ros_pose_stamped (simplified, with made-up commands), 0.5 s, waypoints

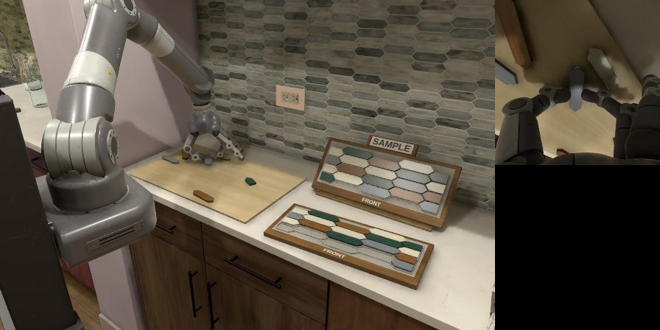R 567 345 25, 4 -2 -100, 83 -55 5, 16, tips 0 -23 158, 30 116 164, 0 16 160, -30 114 166. Base. Camera -142 -779 620, 56 71 -43, 78 -63 -3
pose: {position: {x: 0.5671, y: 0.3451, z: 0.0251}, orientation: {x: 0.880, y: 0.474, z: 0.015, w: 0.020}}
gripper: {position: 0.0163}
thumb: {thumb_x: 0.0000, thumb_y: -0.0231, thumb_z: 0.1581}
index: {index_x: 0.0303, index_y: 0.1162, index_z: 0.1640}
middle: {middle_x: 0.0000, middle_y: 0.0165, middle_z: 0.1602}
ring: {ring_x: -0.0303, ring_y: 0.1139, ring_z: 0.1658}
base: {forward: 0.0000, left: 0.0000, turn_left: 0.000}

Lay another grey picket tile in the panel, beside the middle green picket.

pose: {position: {x: 0.5606, y: 0.2579, z: 0.0496}, orientation: {x: 0.848, y: 0.529, z: 0.015, w: 0.023}}
gripper: {position: 0.0014}
thumb: {thumb_x: 0.0000, thumb_y: -0.0217, thumb_z: 0.1575}
index: {index_x: 0.0303, index_y: 0.1108, index_z: 0.1680}
middle: {middle_x: 0.0000, middle_y: 0.0126, middle_z: 0.1583}
ring: {ring_x: -0.0303, ring_y: 0.1112, ring_z: 0.1672}
base: {forward: -0.0001, left: 0.0000, turn_left: 0.000}
